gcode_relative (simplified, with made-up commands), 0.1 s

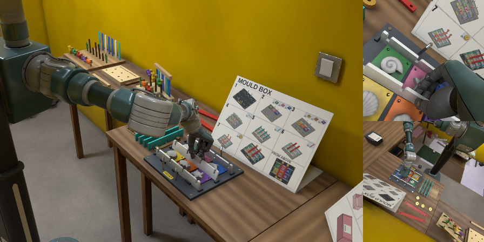R 414 -430 50, -20 4 -98, 94 -28 -21, 1, tips 15 37 124, 24 53 125, 6 54 125, -10 42 56, -22 42 51. Base. Camera -521 -1031 833, 71 50 -50, 59 -81 2

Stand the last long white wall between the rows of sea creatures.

G91 G1 X0.1 Y-0.4 Z-0.3 A-0.5 B-1.4 C0.0 S0.0
